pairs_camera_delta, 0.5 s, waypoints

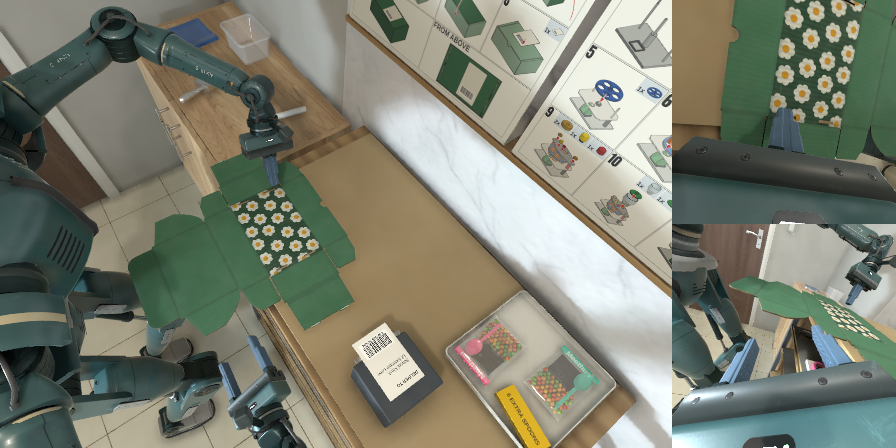R -191 259 785, -52 -67 53, 70 -69 -20, 75. L -152 -108 964, 8 84 54, -87 32 -38, 0. Base. Camera 815, 2 -53 -85

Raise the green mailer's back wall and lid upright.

R: position x=+1 y=+0 z=+0 rotation rx=+6.6 ry=-1.0 rz=-0.2 | L: position x=+52 y=-8 z=+12 rotation rx=-3.3 ry=+3.3 rz=-3.3 grip=+1 | base forward=+0 left=+0 turn_left=+0.0
